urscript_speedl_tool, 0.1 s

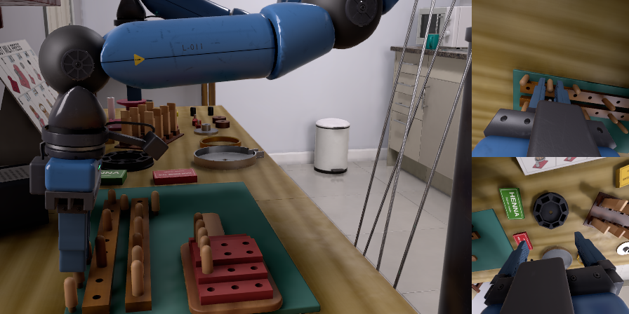R -220 151 1108, 0 100 0, -18 0 98, 94. L -188 265 545, -8 100 -2, -17 0 99, 22. Base. Camera 316, 0 26 97, 100 0 0

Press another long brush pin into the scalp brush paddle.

speedl(in_tool([0.000, 0.000, 0.000, 0.00, 0.00, 0.00]), a=5) # right
rq_move(0) # right
speedl(in_tool([-0.005, 0.001, 0.004, 0.00, 0.00, 0.00]), a=5) # left
rq_move(195) # left
set_base([0.000, 0.000, 0.00])
